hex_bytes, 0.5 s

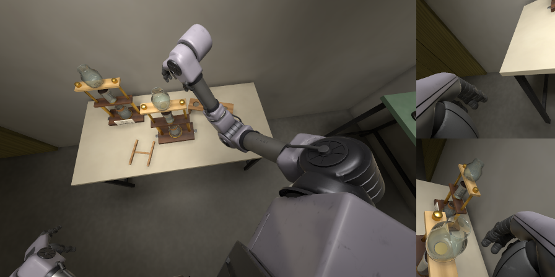R -125 465 442, 1 100 1, -80 0 60, 78, tips 15 0 124, 25 94 126, 5 93 126, -15 93 122, -37 91 108. L -600 737 -144, 0 100 0, 80 0 -59, 96, tips 15 12 123, 26 -105 124, 5 -106 125, -16 -106 122, -40 -102 103. Base. Camera 932, 0 92 39, 100 0 0

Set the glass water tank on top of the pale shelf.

6BD66D80B8008008002E9800800800800800800800800800800800800800800800800800800800800800000800800800800800800800800800800800800800800800800800800
